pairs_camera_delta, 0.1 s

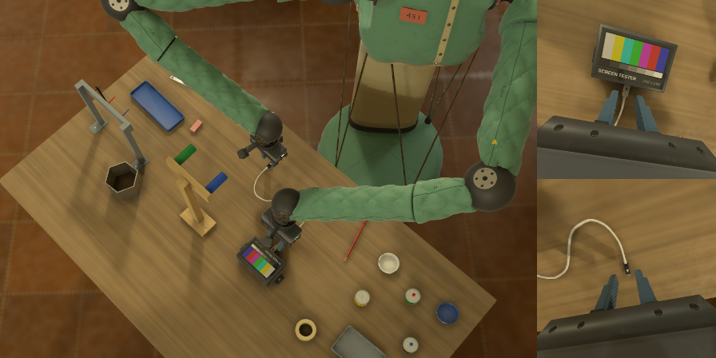R 4 -61 1912, 4 39 92, -70 -65 30, 30. L 22 182 1803, -14 55 82, -72 -62 30, 30. Camera 1787, -4 -39 -92

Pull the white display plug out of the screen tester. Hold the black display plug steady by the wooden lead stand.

R: position x=+2 y=+8 z=+23 rotation rx=+0.0 ry=-0.3 rz=-0.9 | L: position x=-2 y=+13 z=+20 rotation rx=+0.1 ry=-0.1 rz=+0.0
